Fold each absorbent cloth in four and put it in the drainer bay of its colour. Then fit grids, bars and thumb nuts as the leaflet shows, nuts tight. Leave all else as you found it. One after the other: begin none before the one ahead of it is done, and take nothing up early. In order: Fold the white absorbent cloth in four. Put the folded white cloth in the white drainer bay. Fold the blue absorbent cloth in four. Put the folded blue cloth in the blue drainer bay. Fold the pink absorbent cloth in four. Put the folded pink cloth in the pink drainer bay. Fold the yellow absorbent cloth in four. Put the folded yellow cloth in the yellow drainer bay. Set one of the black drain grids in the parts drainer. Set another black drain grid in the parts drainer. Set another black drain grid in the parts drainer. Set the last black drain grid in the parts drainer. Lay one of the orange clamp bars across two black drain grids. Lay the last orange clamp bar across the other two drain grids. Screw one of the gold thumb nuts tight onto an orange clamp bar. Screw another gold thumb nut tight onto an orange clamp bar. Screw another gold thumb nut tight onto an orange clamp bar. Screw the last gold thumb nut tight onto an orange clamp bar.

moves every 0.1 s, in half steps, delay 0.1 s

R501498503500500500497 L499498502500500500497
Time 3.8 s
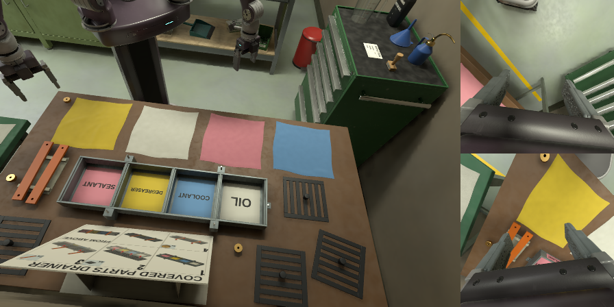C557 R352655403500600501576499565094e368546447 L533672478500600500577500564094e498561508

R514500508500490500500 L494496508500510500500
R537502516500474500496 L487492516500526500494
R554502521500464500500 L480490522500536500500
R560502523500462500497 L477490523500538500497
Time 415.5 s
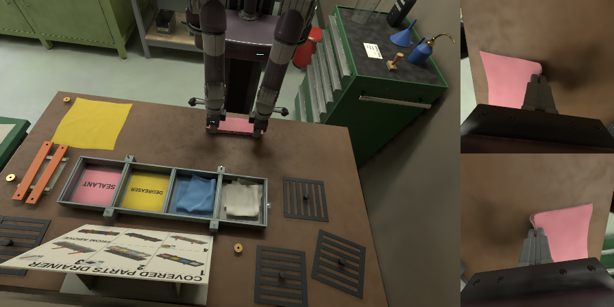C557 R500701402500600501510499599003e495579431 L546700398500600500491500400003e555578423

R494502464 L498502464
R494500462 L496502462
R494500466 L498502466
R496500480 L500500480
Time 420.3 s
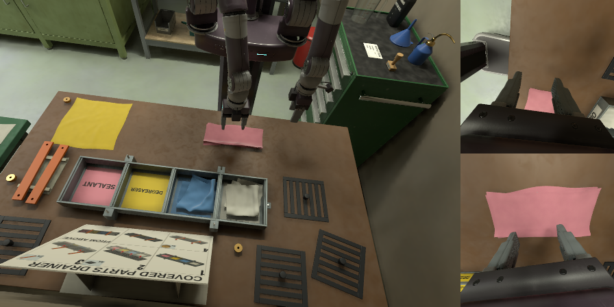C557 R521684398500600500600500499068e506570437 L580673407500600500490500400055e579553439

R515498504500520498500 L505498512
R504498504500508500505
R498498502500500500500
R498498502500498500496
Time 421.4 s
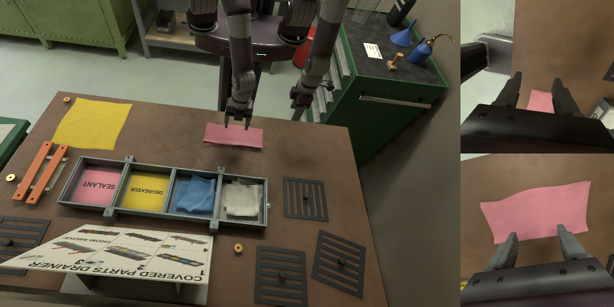C557 R523684398500600500600500491069e507570437 L581673408500600500490500400055e579553440

hold
hold
R498520504
R497540508
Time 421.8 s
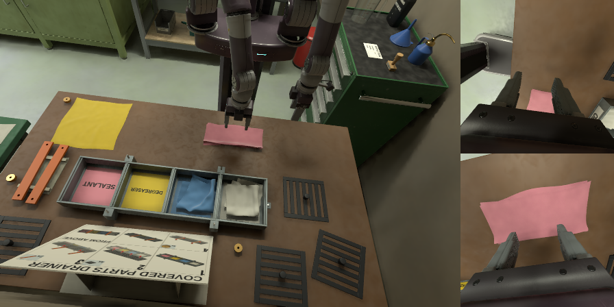C557 R523686399500600500600500491069e507571436 L580673408500600500490500400055e579553440

R497548510
R497542508
R497538508
R497532508
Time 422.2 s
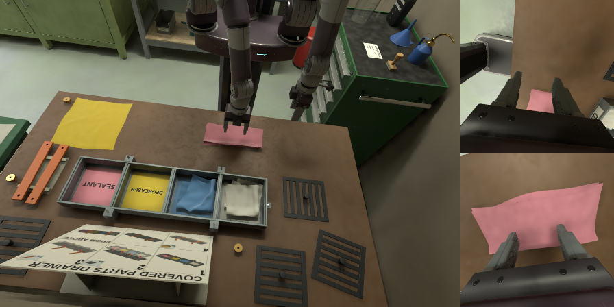C557 R522695400500600501600500491069e508578434 L580673408500600500490500400055e579553440

R499526506
R498522504
R500518502
R498516502
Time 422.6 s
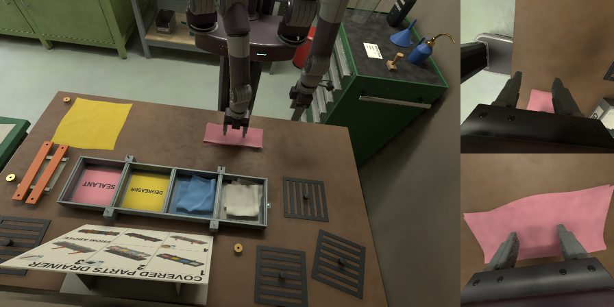C557 R522701401500600500600500491069e509582432 L580673408500600500490500400055e579553440

R498512502
R498510502
R500508502
R500504502
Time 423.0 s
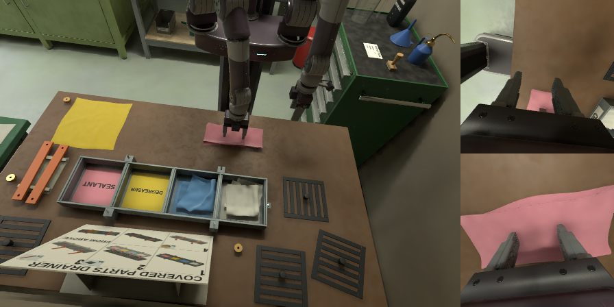C557 R522703401500600500600500491069e509584431 L580673408500600500490500400055e579553440

hold
R498500502
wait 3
R498502502
R498502502500500500492
hold
hold
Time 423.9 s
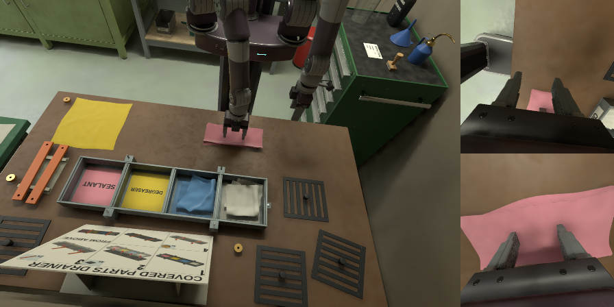C557 R522703401500600500600500491061e509584431 L580673408500600500490500400055e579553440

hold
R498504502500500500493
hold
hold
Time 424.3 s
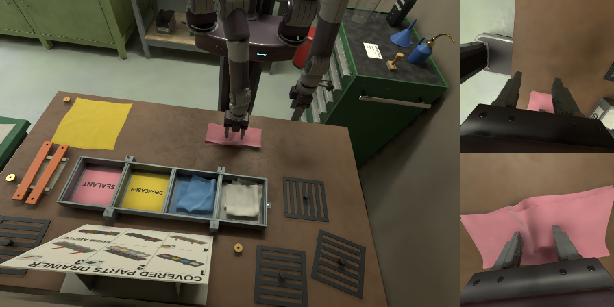C557 R522703401500600500600500491055e509584431 L580673408500600500490500400055e579553440

R498504502500500500493
hold
hold
hold
R498504502500500500493
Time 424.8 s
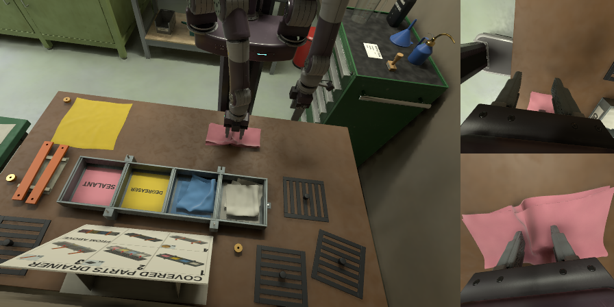C557 R522703401500600500600500491048e509584431 L580673408500600500490500400055e579553440

hold
hold
hold
R498504502500500500492
hold
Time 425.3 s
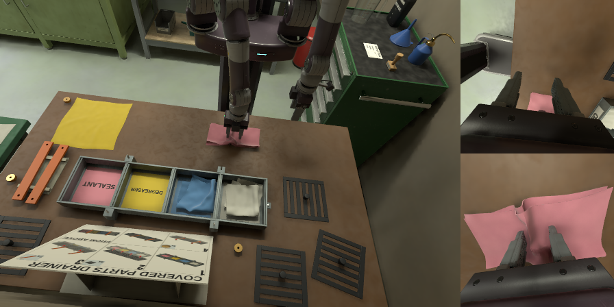C557 R522703401500600500600500491034e509584431 L580673408500600500490500400055e579553440

hold
hold
R498504502500502500493
hold
hold
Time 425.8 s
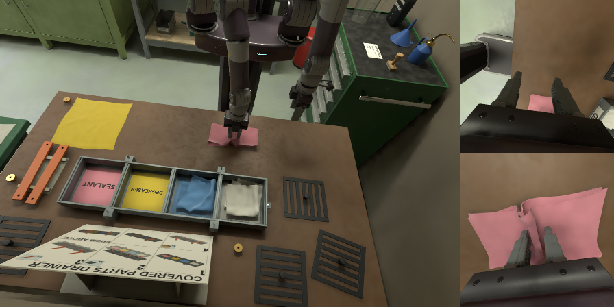C557 R522703401500600500600500490027e509584431 L580673408500600500490500400055e579553440

hold
R498504502500500500493
hold
hold
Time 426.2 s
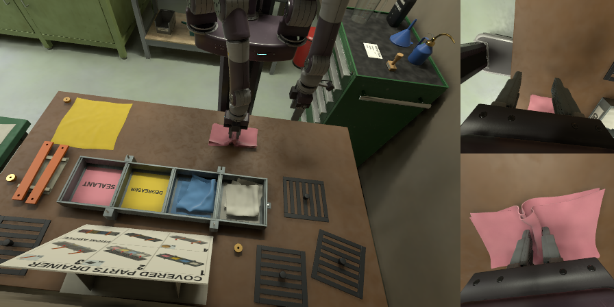C557 R522703401500600500600500490020e509584431 L580673408500600500490500400055e579553440

hold
R498504502500500500492
hold
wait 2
R500504502500500500495
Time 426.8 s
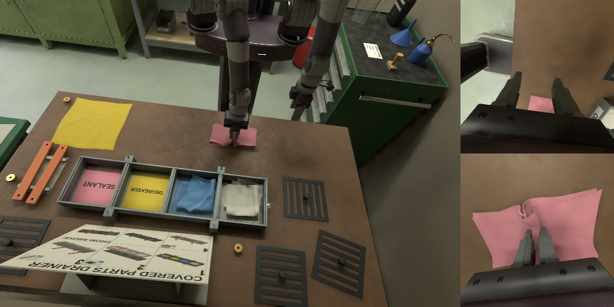C557 R522703401500600500600500490013e509584431 L580673408500600500490500400055e579553440

hold
hold
hold
R498504502498500500495 L500498502
R498504502500500500495
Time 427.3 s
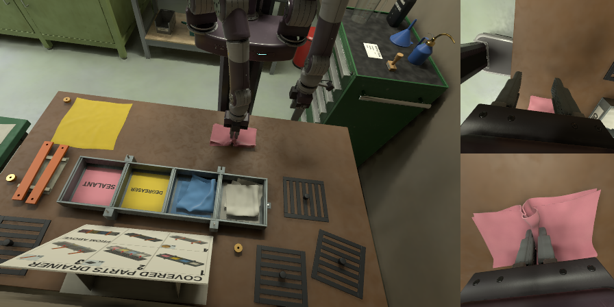C557 R522703401500600500600500490007e509584431 L580673408500600500490500400055e579553440

hold
hold
hold
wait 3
R500500504
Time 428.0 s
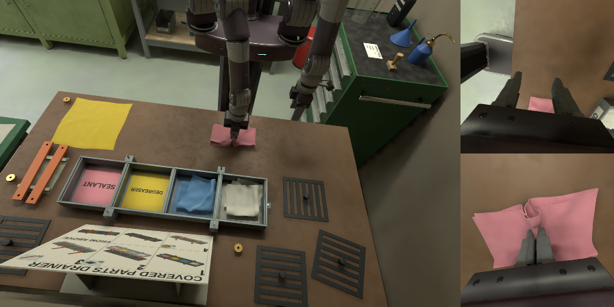C557 R522703401500600500600500490007e509584431 L580673408500600500490500400055e579553440

R500494504
R500490502
R498486502
R498484502
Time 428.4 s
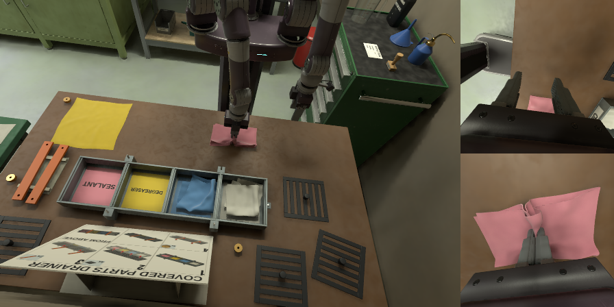C557 R522702401500600501600500490004e509583432 L581673408500600500490500400055e579553440

R498482502498500500490
R498482502
R498482502
R500480502
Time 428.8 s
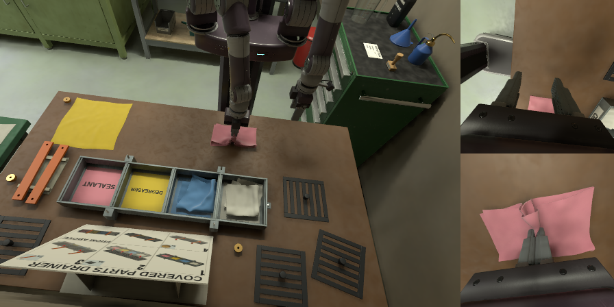C557 R522699401500600500600500490004e509580433 L581673408500600500490500400055e579553440

R500480502
R498482502502500500500
R498482502
R498480500
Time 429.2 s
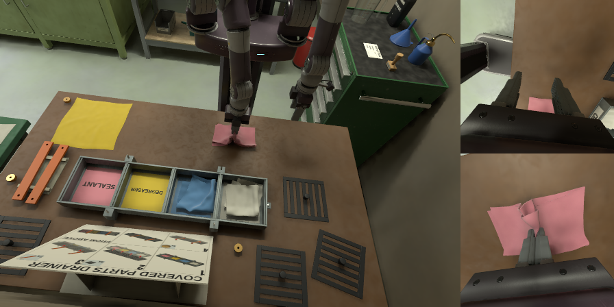C557 R522695401500600500600500490004e508577434 L581673408500600500490500400055e579553440

R500480502
R498482502
R498482502
hold
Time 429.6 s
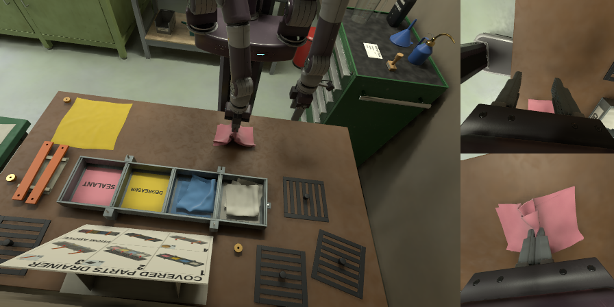C557 R522692401500600500600500490004e508574435 L581673408500600500490500400055e579553440

hold
hold
R500498502
hold
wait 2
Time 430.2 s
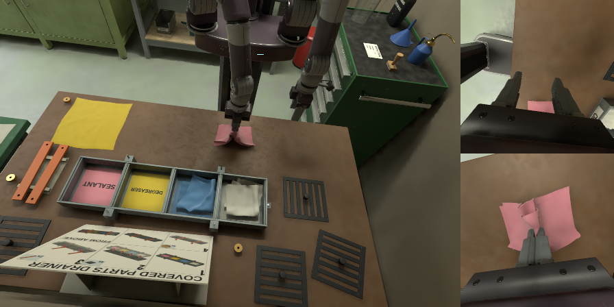C557 R522691401500600500600500490004e508574435 L581673408500600500490500400055e579553440

R498490502
R498480502
R498474502
R498476502
R498478502
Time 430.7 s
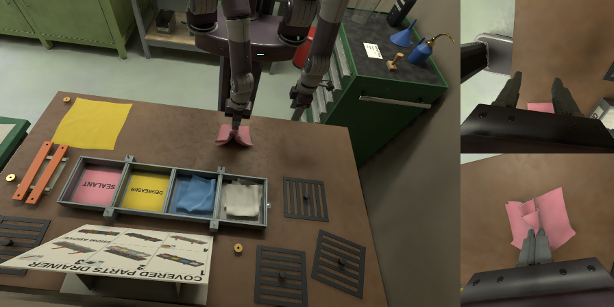C557 R522687401500600500600500490004e507571437 L580673408500600500490500400055e579553440

R500476502
R500476502
R498476502
R498476502
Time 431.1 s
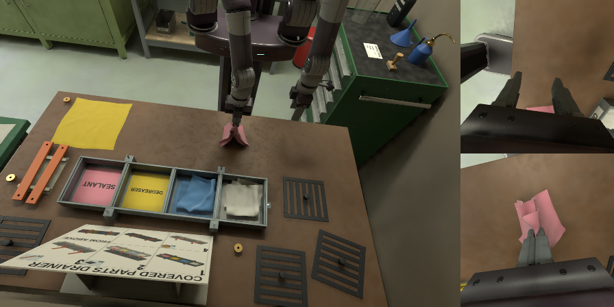C557 R522682401500600500600500490004e506568439 L581673408500600500490500400055e579553440

R498476502
R498476502
R498476502
R500476502
